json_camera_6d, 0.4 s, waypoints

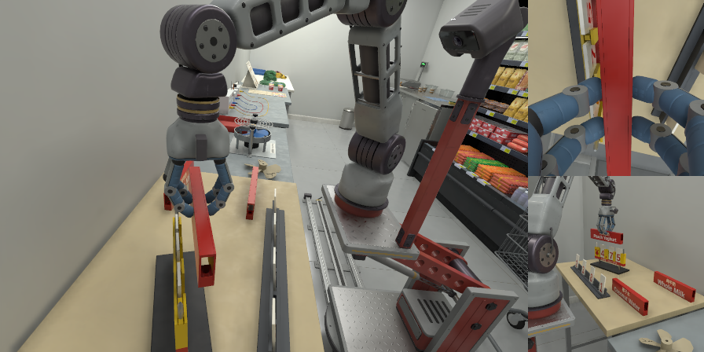R -112 45 458, -11 88 46, 95 -4 31, 16, tips 18 -15 146, 18 17 146, -18 17 146, -18 -15 146. Camera 499, 12 -88 -45
{"arm": {"position": [-0.112, 0.045, 0.458], "rotation": [-0.288, -0.470, 0.834, 0.951, -0.040, 0.306], "gripper": 0.016, "thumb": [0.018, -0.015, 0.146], "index": [0.018, 0.017, 0.146], "middle": [-0.018, 0.017, 0.146], "ring": [-0.018, -0.015, 0.146]}}

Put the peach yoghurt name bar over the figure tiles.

{"arm": {"position": [-0.113, 0.056, 0.457], "rotation": [-0.298, -0.468, 0.832, 0.948, -0.044, 0.315], "gripper": 0.001, "thumb": [0.018, 0.001, 0.139], "index": [0.018, -0.006, 0.135], "middle": [-0.018, -0.006, 0.135], "ring": [-0.018, 0.008, 0.135]}}
